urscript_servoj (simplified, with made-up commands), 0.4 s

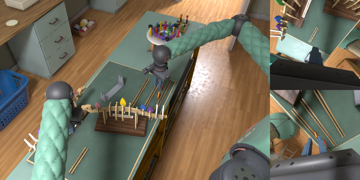R joints 90 36 -90 117 -90 89 -6, 654 -41 142, 0 0 -100, 100 -5 0, 20. L joints 100 77 -86 116 98 -101 -11, 631 482 272, 0 0 -100, -77 -64 0, 0. Torso joints 562. Camera 77 653 1069, 50 -46 -73, -67 -74 0
right: servoj([1.5784, 0.6316, -1.5721, 2.0446, -1.5750, 1.5620, -0.1117])
right: rq_move(208)
left: servoj([1.7470, 1.3509, -1.4980, 2.0277, 1.7070, -1.7676, -0.1910])
left: rq_move(255)
set_torso([0.562])

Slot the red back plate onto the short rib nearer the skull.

right: servoj([1.5389, 0.7254, -1.5962, 2.0223, -1.6259, 1.5344, -0.4924])
left: servoj([1.7466, 1.3574, -1.4955, 2.0261, 1.7061, -1.7722, -0.1987])
